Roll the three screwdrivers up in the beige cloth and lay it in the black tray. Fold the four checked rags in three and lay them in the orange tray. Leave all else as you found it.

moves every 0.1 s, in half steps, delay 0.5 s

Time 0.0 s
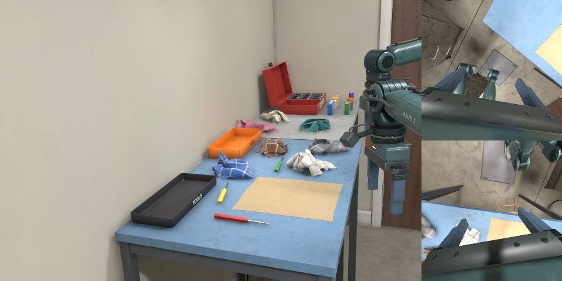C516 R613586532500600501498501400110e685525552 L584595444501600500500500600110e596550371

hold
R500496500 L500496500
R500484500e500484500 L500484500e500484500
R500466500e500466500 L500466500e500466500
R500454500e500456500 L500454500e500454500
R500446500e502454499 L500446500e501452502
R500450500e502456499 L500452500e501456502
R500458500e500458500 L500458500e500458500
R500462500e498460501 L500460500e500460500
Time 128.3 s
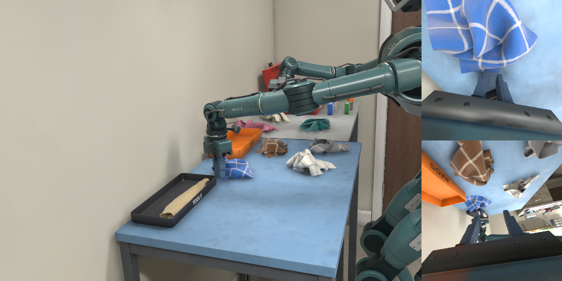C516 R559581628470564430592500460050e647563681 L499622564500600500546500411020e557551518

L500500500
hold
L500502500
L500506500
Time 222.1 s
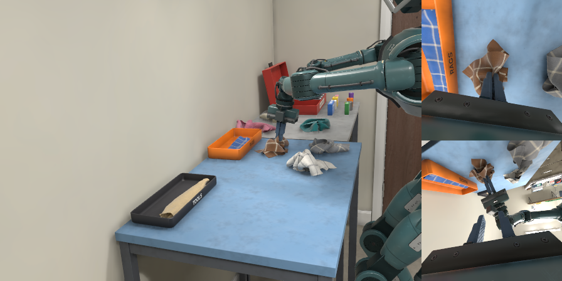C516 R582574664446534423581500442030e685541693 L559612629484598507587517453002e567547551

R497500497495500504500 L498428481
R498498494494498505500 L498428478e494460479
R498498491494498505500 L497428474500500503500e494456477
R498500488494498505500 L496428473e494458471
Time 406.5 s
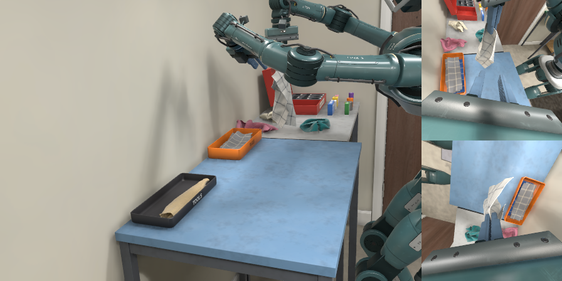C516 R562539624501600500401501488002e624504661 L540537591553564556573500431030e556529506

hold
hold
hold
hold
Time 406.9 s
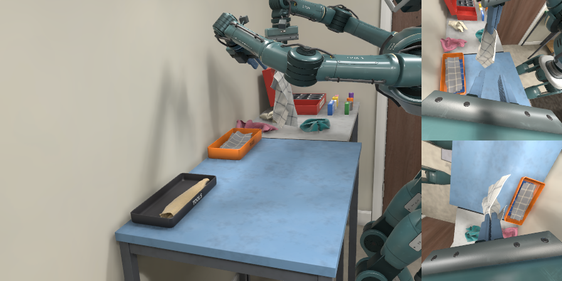C516 R562539624501600500401501488002e624504661 L540537591553564556573500431030e556529506

hold
hold
hold
L509504511495504504500
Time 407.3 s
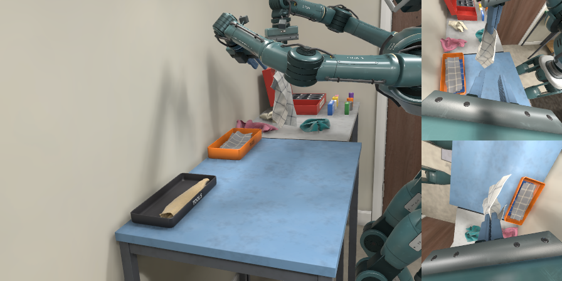C516 R562538624501600500401501488002e624504661 L540537591553564556573500431030e556529506

L518510522492508506500
L524512532494510508500e501488527
Re504494499 L525514534494510508500e501488527
L528514534494510508500
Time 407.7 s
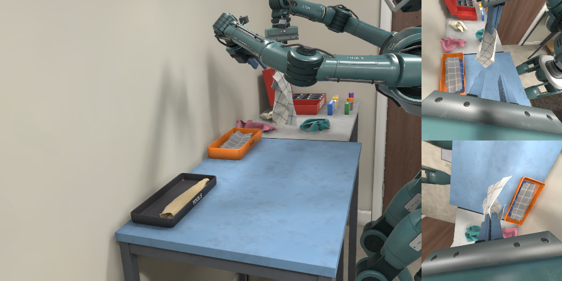C516 R562539624501600500401501488002e624504661 L540537591553564556573500431030e556529506

L526514533492508506500
L524512529492508506500
L518508522495508507500
L509506511497506505500
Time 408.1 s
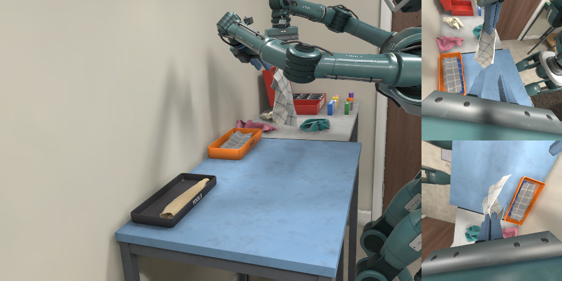C516 R562539624501600500401501489002e624504661 L543539596553568550569500427030e556527510

hold
hold
hold
hold
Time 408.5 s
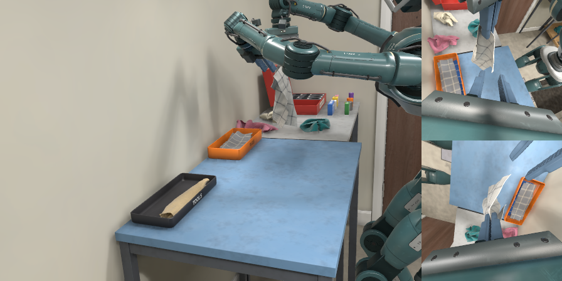C516 R562539624501600500401501488002e624503660 L549542603552574543564500423030e556526517

hold
hold
hold
hold
L511512507500500500494
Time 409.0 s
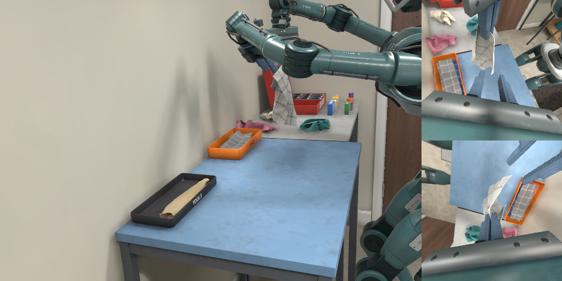C516 R562539624501600500401501488002e624503660 L549543604552575541562500422030e556525519

L519526513500500500490
L521532516
L519526513
L512516508
hold
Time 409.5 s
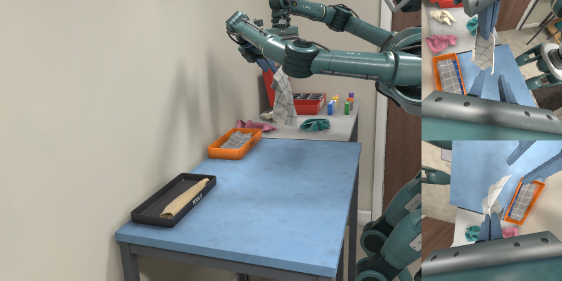C516 R562539624501600500401501488002e624503660 L550543604552575541562500422030e556525519

hold
hold
L500498500500500500480
hold
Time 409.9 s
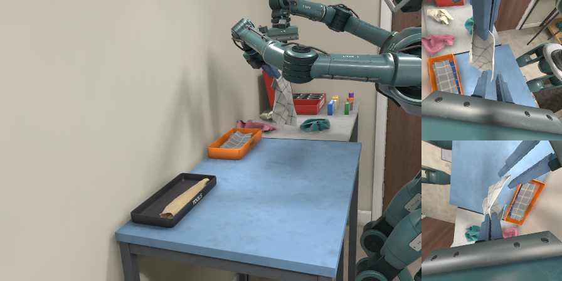C516 R562539624501600500401501488002e624503660 L554549607552575541562500422020e556529519

L500500500
hold
hold
hold
hold
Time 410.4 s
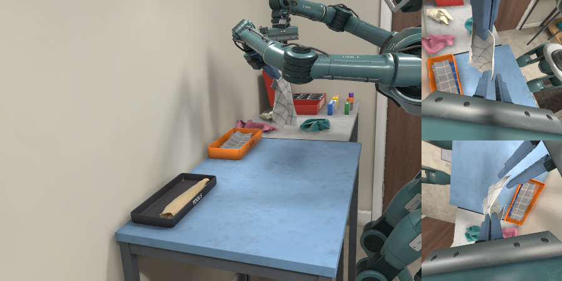C516 R562539624501600500401501488002e624503660 L554549607552575541562500422012e556529519

hold
R500502503487504500500 L498496501498496501500
R499504506474508500500 L498492504495494504500
R502506512466510499500 L498488507494492508500
R502506512466510499500 L499486508494492508500e504474505
R500506513466512499500 L499484506494490508500
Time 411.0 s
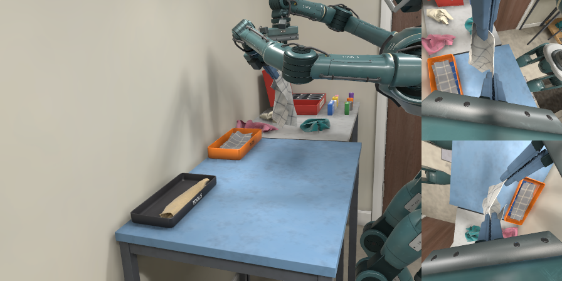C516 R562539624501600500401501488002e624503660 L554549607552575541562500422002e556529519

R499506511469512500500 L499484506492490506500
R499508511469510500500 L499484508492492506500
R498508510469510500500 L499484508494492508500
R496508508467510501500 L498484507492490509500
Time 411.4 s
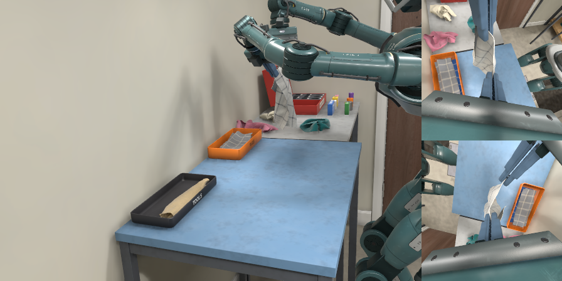C516 R562539625500599485400499493002e626507665 L554548608548577541565500424002e556527519

R495508504467512501500 L499482508489488509500
R495510504467512504500 L500480510488488510500
R495514504468512505500 L500480510486488511500
R496514501468510505500 L502480512486490511500
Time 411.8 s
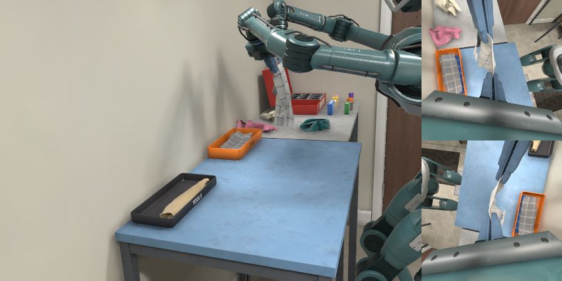C516 R562541628498591459400499502002e630514672 L554544609541582540570499429002e557522521

R494514499468510502500 L501480514486490511500
R494512502467512504500 L501480514486488511500
R496510501468512505500 L503480513486488511500
R496508498469512507500 L503478513483488511500
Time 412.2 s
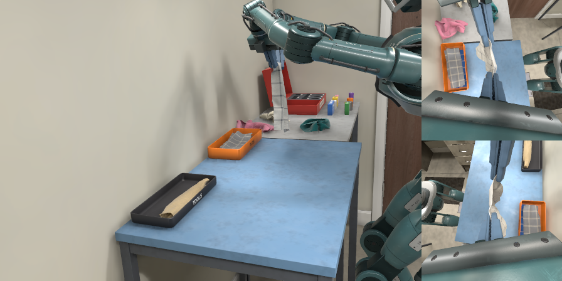C516 R561543629492578438401499511002e634522678 L553540611531588536576499435002e559517524

R493506495469512507500 L503480513483488511500
R493504495469512507500e526532513 L503480516483486511500
R492504494469514510500 L503480516480486511500
R492504494470514511500 L504480515480486511500
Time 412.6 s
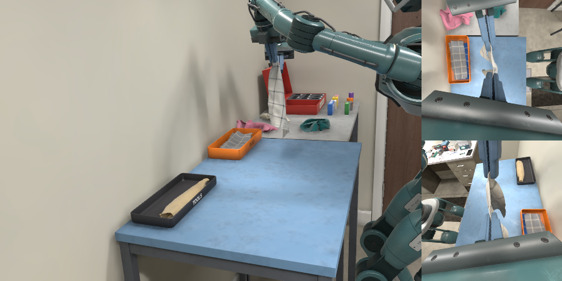C516 R560546630484561422402499519002e639531683 L554536614521594528581499442002e563510530

R494502492469514510500 L504482515480486511500
R495500494471512508500 L503484510480488511500
R495500497474512509500 L502486506482488510500
R496502498484508505500 L500490503489492506500
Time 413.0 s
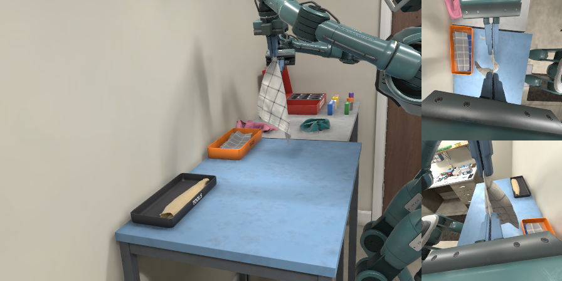C516 R558546629474541413404499528002e645539686 L554531617511598517586499449002e568504539

hold
hold
hold
hold
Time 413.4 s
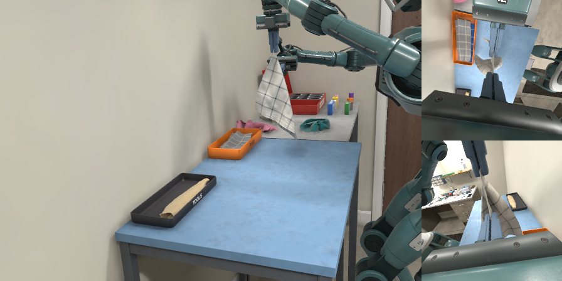C516 R557546628463519409407499537002e650547687 L555528620502600503591499458002e577500551

hold
hold
hold
hold
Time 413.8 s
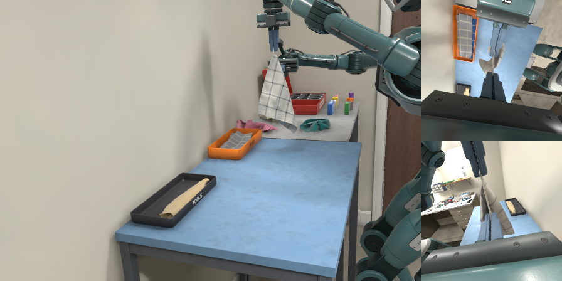C516 R557546627461513409408499540002e652551687 L555528620500600500592500460002e581500555

hold
hold
hold
hold
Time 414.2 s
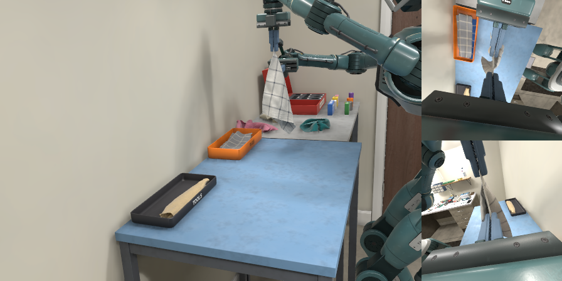C516 R557546627461513409408499540002e652551687 L555528620500600500592500460002e581500555

hold
hold
hold
hold
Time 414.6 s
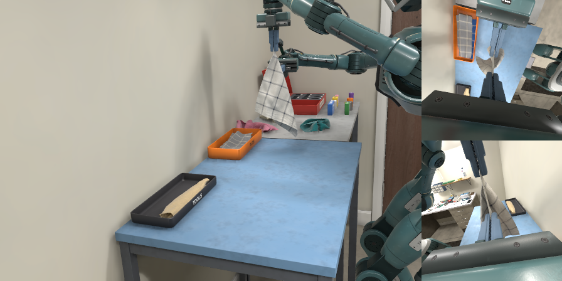C516 R557546627461513409408499540002e652551687 L555528620500600500592500460002e581500555

hold
hold
hold
hold
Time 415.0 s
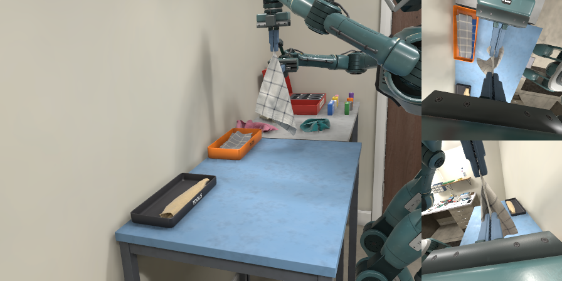C516 R557546627461513409408499540002e652551687 L555528620500600500592500460002e581500555

hold
hold
hold
hold
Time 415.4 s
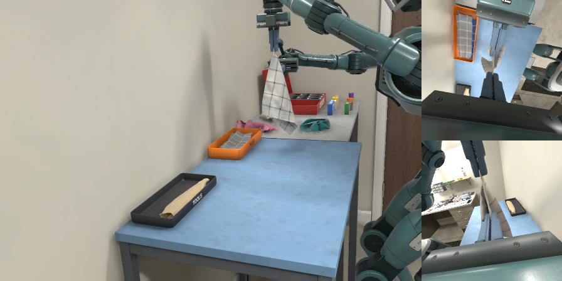C516 R557546627461513409408499540002e652551687 L555528620500600500592500460002e581500555

hold
hold
hold
hold
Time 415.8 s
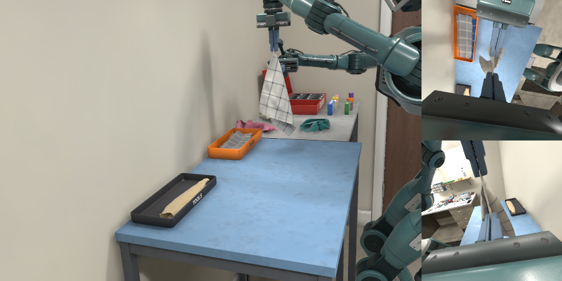C516 R557546627461513409408499540002e652551687 L555528620500600500592500460002e581500555

hold
hold
hold
hold
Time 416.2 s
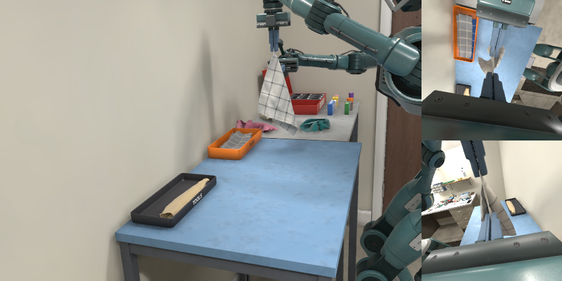C516 R557546627461513409408499540002e652551687 L555528620500600500592500460002e581500555

hold
hold
hold
hold
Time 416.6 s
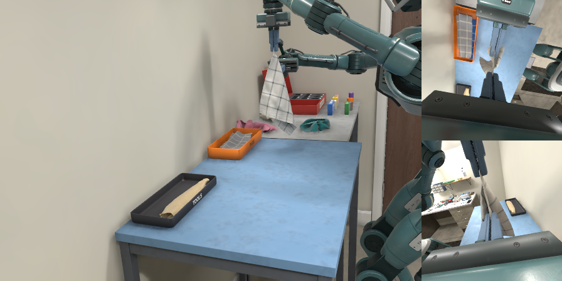C516 R557546627461513409408499540002e652551687 L555528620500600500592500460002e581500555

hold
R500500500500500500500
hold
hold
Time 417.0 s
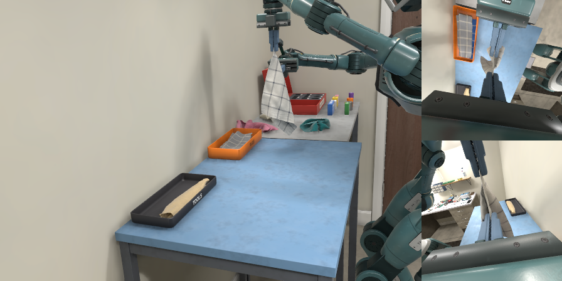C516 R557546627461513409408499540002e652551687 L555528620500600500592500460002e581500555

hold
R500500500500500500500
hold
hold
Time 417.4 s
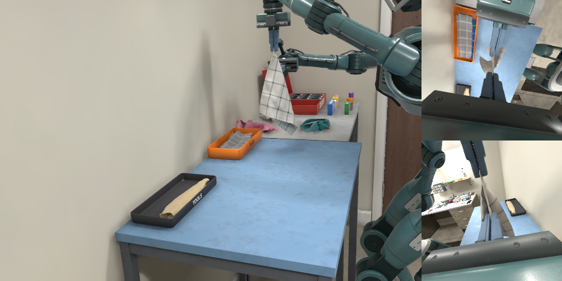C516 R557545627461512409408500540002e652551687 L555528620500600500592500460002e581500555

hold
hold
R500506500502500499510
R499508498503500497517
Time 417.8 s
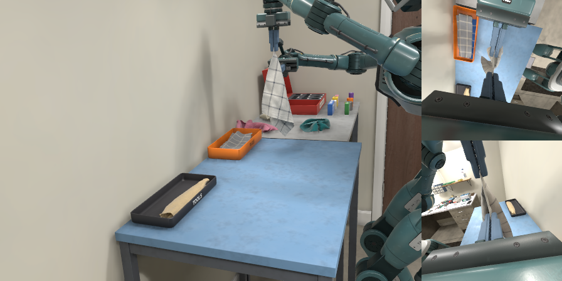C516 R557545627460512409408500540002e652551687 L555527620500600500592500460002e581500555

R499508498
R499504496500500500511
R498518494
R495532491
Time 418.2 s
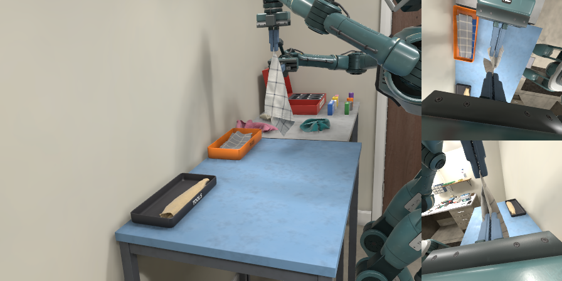C516 R557545627461512409408500540002e652551687 L555527620500600500592500460002e581500555

R494546492
R496550495
R499554498
R498556501
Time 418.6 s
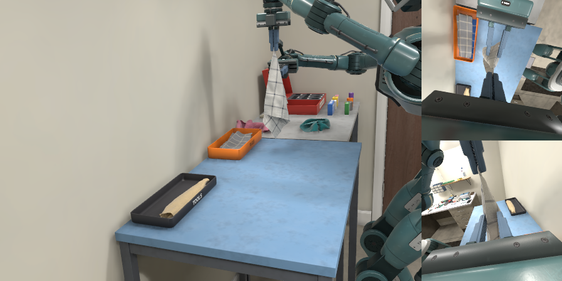C516 R556547627460513409408500540024e652551687 L555527620500600500592500460002e581500555

R497556500
R497552500
R500542500
R500532500
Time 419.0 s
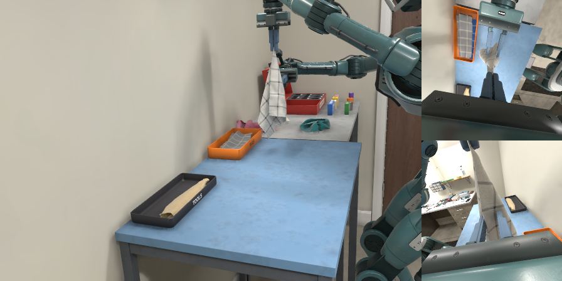C516 R555557626461513409408500540024e651555686 L555527620500600500592500460002e581500555

R500518500
hold
hold
hold
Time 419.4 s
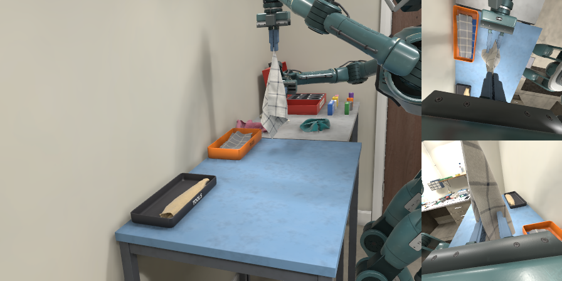C516 R555568626461513409408500540024e651561684 L555527620500600500592500460002e581500555

hold
hold
hold
hold
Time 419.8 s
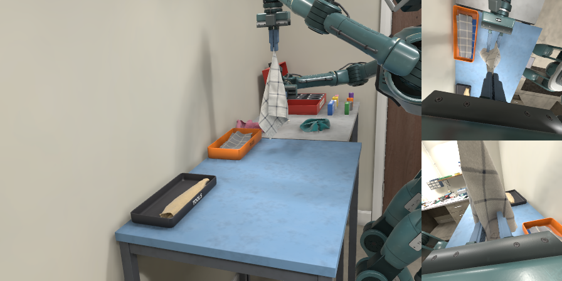C516 R555572626461513409408500540024e651563684 L555527620501600500592500460002e581500555

hold
hold
hold
hold
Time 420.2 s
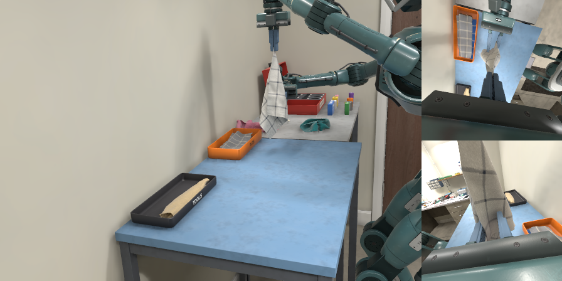C516 R555572626461513409408500540024e651562684 L555527620501600500592500460002e581500555

hold
hold
hold
hold
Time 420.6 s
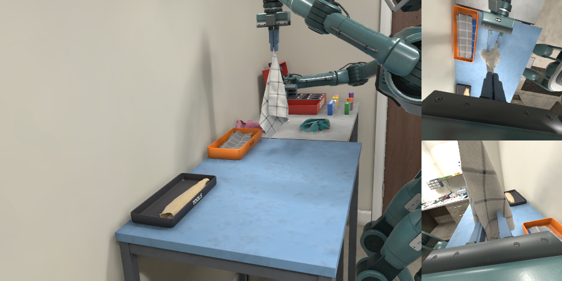C516 R555572626461513409408500540024e651562684 L555527620501600500592500460002e581500555

hold
hold
hold
hold
hold
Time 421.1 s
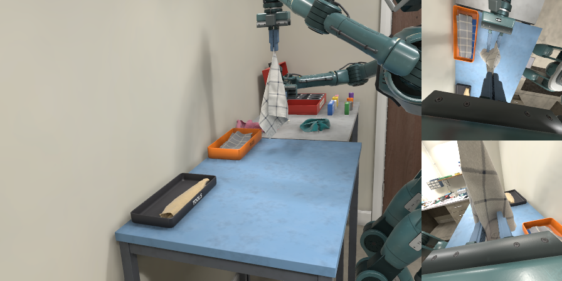C516 R555572626461513409408500540024e651562684 L555527620501600500592500460002e581500555

R504506505500500500497
R508514509
R509520514
R510520515498500501497
R509518514
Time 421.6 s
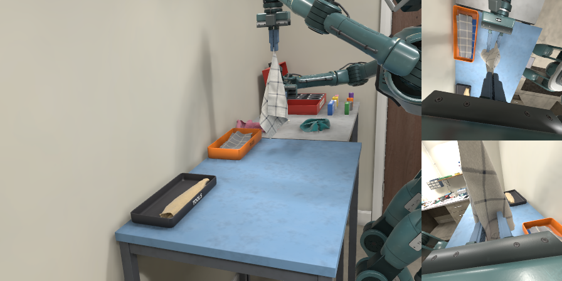C516 R555572626461513409408500540024e651562684 L555527620501600500592500460002e581500555

R508516509500500500500
R504508505
hold
hold
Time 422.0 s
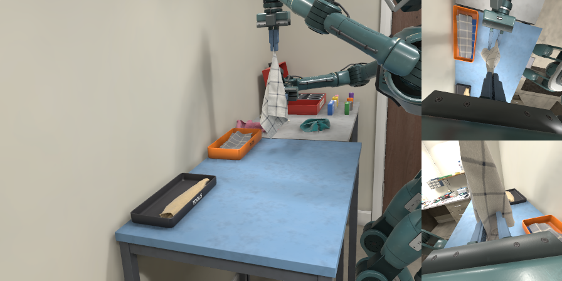C516 R556575628461513409408500540018e653563684 L555527620501600500592500460002e581500555

R500500500500500500503
hold
hold
hold
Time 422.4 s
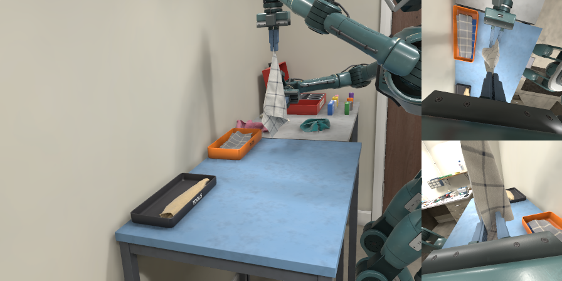C516 R558577630461513409408500540018e654565684 L555527620501600500592500460002e581500555

hold
hold
hold
hold
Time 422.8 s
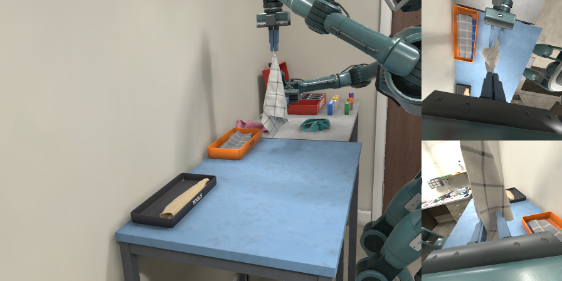C516 R558577630461513409408500540021e654565684 L555527620501600500592500460002e581500555

hold
hold
hold
hold
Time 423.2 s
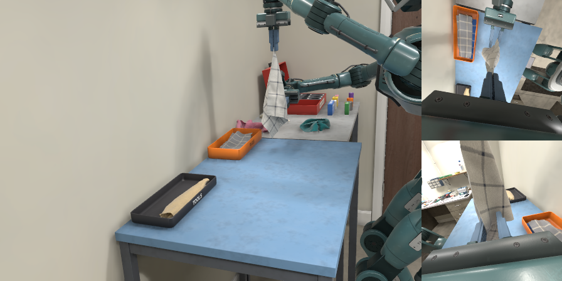C516 R558577630461513409408500540021e654565684 L555527620501600500592500460002e581500555

hold
hold
hold
hold
hold
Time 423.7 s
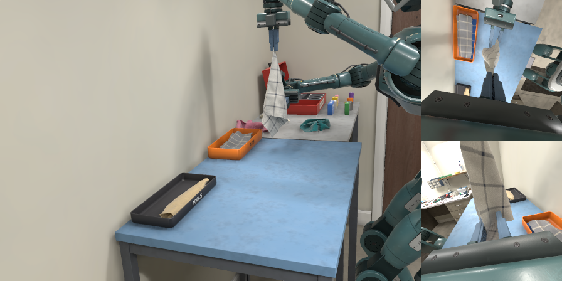C516 R558577630461513409408500540021e654565684 L555527620501600500592500460002e581500555

hold
R502498506
R507496512500500500497e508490506
R510496518500500500497
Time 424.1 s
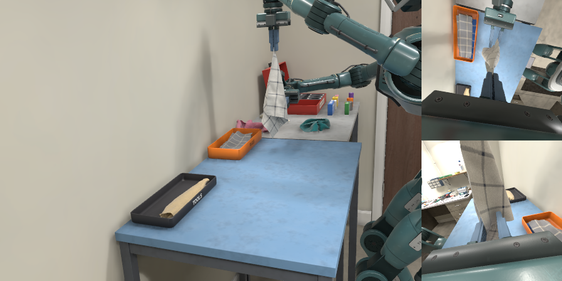C516 R558577630461513409408500540021e654565684 L555527620501600500592500460002e581500555

R511496517
R510496515
R507496512
R503498507
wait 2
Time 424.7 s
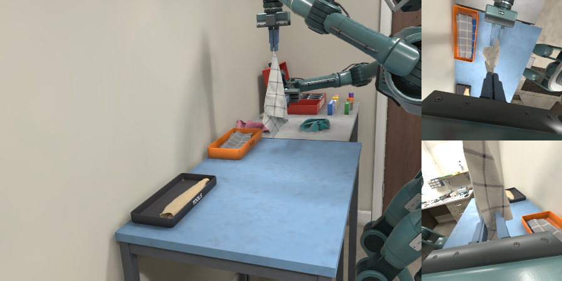C516 R559577632461513409408500540018e656563685 L555527620501600500592500460002e581500555

hold
hold
hold
hold
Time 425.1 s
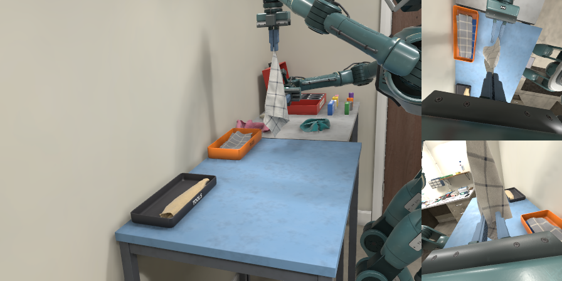C516 R561576634461513409408500540018e657563685 L555527620501600500592500460002e581500555

hold
hold
hold
hold
